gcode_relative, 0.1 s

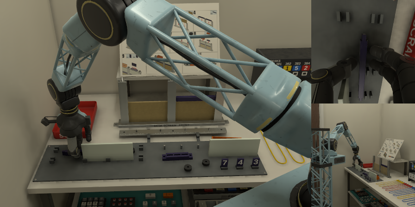R 813 305 30, 9 -4 -100, 90 -43 10, 24, tips 0 -25 176, 30 22 178, 0 23 178, -30 60 178. Base. Camera -116 449 761, 76 -39 -52, -46 -89 -1

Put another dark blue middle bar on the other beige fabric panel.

G91 G1 X0.0 Y0.0 Z0.0 A0.0 B0.0 C0.0 S23.8
